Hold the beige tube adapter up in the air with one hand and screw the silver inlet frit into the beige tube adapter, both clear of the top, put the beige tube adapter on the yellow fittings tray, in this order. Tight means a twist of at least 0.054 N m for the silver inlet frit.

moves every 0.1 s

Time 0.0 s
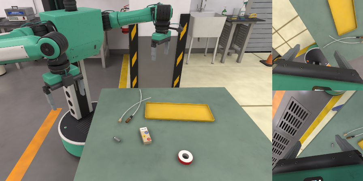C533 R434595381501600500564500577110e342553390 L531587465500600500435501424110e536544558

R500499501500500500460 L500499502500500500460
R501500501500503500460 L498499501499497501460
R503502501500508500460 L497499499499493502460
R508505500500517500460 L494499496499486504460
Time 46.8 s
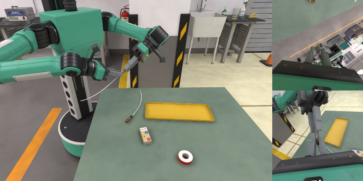C533 R480588423579542545550500413010e344570390 L486586426430559460498442418022e527581537

L500499502537469522500
L499498502536470522500
L499499502536469521500
L500499501537469521500
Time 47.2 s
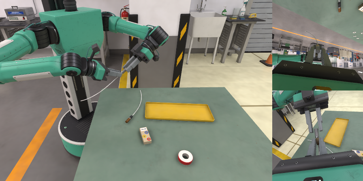C533 R480588423579542545550500413010e344570390 L485586426430559460550501414022e529576538

L500499502537469522500
L500499502536469522500
L500498502536470521500e502485501
L500499501536470521500
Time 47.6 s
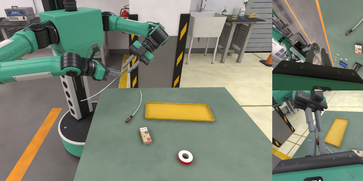C533 R480588423579542545550500413010e344570390 L486586426430559460571560463022e531570540

L500499501537469521500
L500499502537469522500
L500498502536469522500
Re503501500 L500499501536469521500e500481500
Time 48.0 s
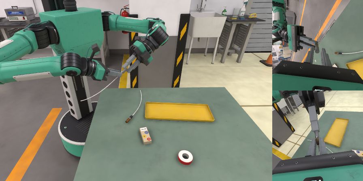C533 R480588423579542545550500413010e344570390 L486586426429559460547581535022e532563541

L500499501537469521500
L499498502537469522500
L499499502536470522500
L500499501536470521500
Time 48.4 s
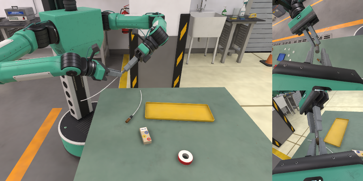C533 R480588423579542545550500413010e344570390 L485586426429558460494551586022e532554541

L500499501537470521500
L500498502537469521500
L500499502537469521500
L500499502530474518500
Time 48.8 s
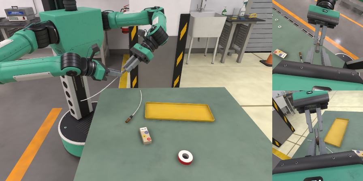C533 R480588423579542545550500413010e344570390 L486586426430559460449497586022e530545541

L500499501516487510500
hold
L499500502500500500500
L499499502499500500487
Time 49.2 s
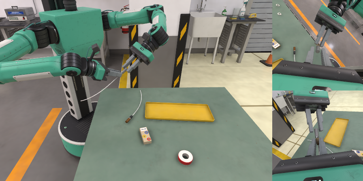C533 R480588423579542545550500413010e344570390 L486586426429559460437473573022e530544541

hold
hold
hold
L500500502494505496500
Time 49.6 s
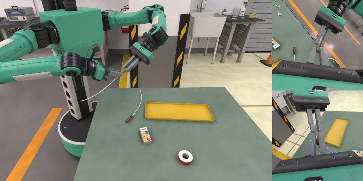C533 R480588423579542545550500413010e344570390 L486586426429558460437473573012e530544541

L499499502480517487497
L500499502468527481505
L500499502464530479500
L500500502463531479500
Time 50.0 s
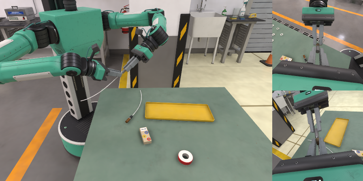C533 R480588423579542545550500413010e344570390 L486586426430559460460513591012e531550541

L500499502463531478500
L499499502463531478500e500517497
L499499502464531479500
L499499502464531479500
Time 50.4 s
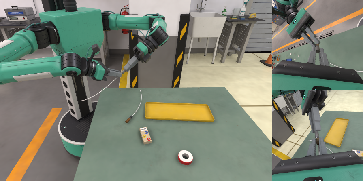C533 R480588423579542545550500413010e344570390 L486586426430559460522571566012e532558541

L500499502464531478500
L500500502463531478500
L500500502463531478500
L500500502464531478500
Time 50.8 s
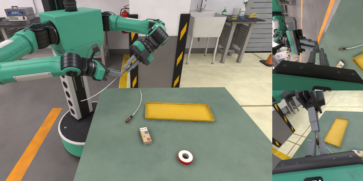C533 R480588423579542545550500413010e344570390 L486586426430559460564577500012e531567540

L499499502464531478500
L499499501463531478500
L499499502463531478500
L500499502463531479500e497510496
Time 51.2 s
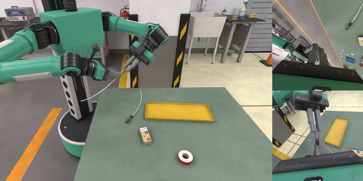C533 R480588423579542545550500413010e344570390 L486586426430559460569541440012e530573539

L500500502463531479500
L500499502464531478500
L499499502464531478500
L499499502463531478500
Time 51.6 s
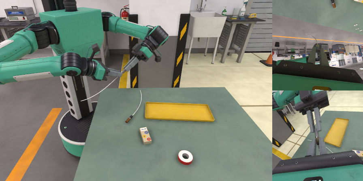C533 R480588423579542545550500413010e344570390 L486586426430559460527470409012e529578538

L499500502463531479500
L500500502464531479500
L500499502464531478500
L499499502464532478500
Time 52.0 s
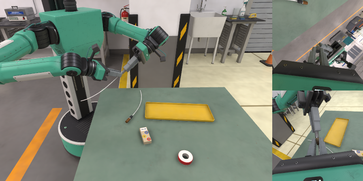C533 R480588423579542545550500413010e344570390 L486586426430558459472425441012e527583536

L499500502464532478500
L499500502469526481500
L500500502484514490500
L500499502496504497500
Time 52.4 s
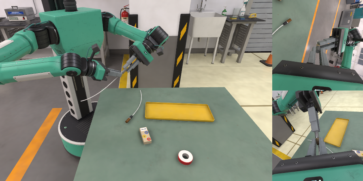C533 R480588423578542545550500413010e344570390 L485586426429558460439421492012e525587535

hold
hold
hold
L500500502500500499510
hold
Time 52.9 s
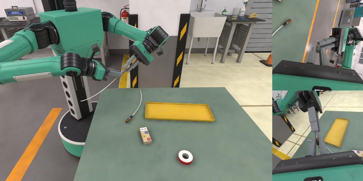C533 R480588423579542545550500413010e344570390 L485586426429559460439421492013e525586535

L500499502500500500500
hold
L500499501506495503500
L499499501520483512500
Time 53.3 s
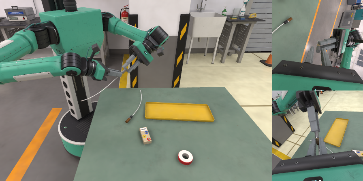C533 R480588423579542545550500413010e344570390 L486587426430559460443420481022e525586535

L499499502532473519500
L500498502536470521500
L500498501536469522500
L500499501536469522500
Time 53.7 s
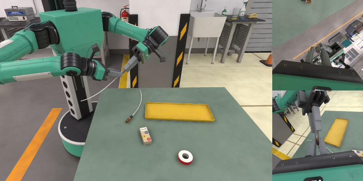C533 R480588423579542545550500413010e344570390 L485587426430559460491437423022e527583536

L500499502537469521500e504487503
L500498502537469521500
L500498502536469522500
L499499501536469522500
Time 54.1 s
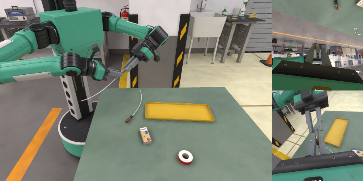C533 R480588423579542545550500413010e344570390 L486586426430559460539485409022e529577538

L499499501537469522500
L500499502537469522500
L500499502536470521500
L500499501536470521500
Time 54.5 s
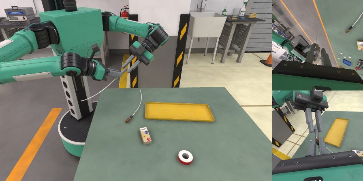C533 R480588423579542545550500413010e344570390 L485586426429559461571554454022e530572539

L500499501536469521500e502484501
L500499502536469521500
L500498502536469522500
L500498502537469522500
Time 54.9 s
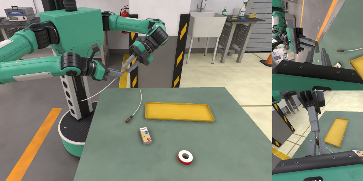C533 R480588423579542545550500413010e344570390 L485587426430559460557580518022e531565540

L500499502537470521500
L499499501537469521500
L499499501536469521500
L500499502536469522500e499482500
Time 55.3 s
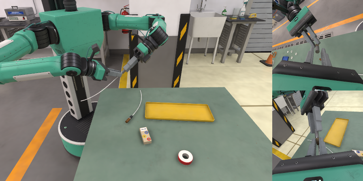C533 R480588423579542545550500413010e344570390 L485587426430559460501557582022e531558541

L500499502536469522500
L500498502536470521500
L500498501537470521500
L500499501537469522500
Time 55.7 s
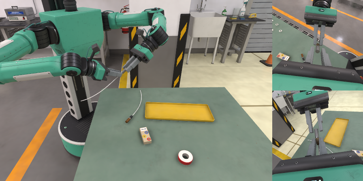C533 R480588423579542545550500413010e344570390 L486586426430559460455506589022e531548541

L499499502530474518500
L500499502516487510500
hold
L499500501500500500500
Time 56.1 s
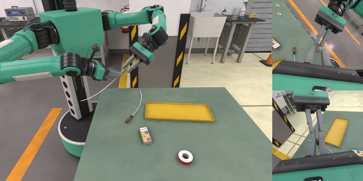C533 R480588423579542545550500413010e344570390 L486586426429559460437473573022e530544541

L499499502500500499487
hold
hold
hold
